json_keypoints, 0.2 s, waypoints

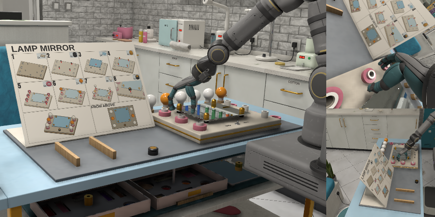R 459 185 922, 0 0 -100, 90 43 0, 60, tips 12 1 105, 21 74 105, 6 74 105. Base. Camera -549 951 1234, 80 -55 -24, -56 -83 4
{"arm": {"points": [458.8, 184.3, 1042.4, 422.9, 167.5, 922.3, 494.7, 202.1, 922.4], "thumb": [12.1, 1.5, 104.7], "index": [20.5, 73.9, 105.4], "middle": [5.7, 73.7, 105.5]}, "base": [0.0, 0.0, 0.000]}

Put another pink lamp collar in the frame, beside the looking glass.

{"arm": {"points": [478.4, 139.1, 1070.7, 439.0, 127.7, 950.6, 517.9, 151.2, 950.8], "thumb": [13.1, 1.1, 104.7], "index": [20.5, 76.7, 105.2], "middle": [5.7, 76.7, 105.4]}, "base": [0.5, -0.4, 0.000]}
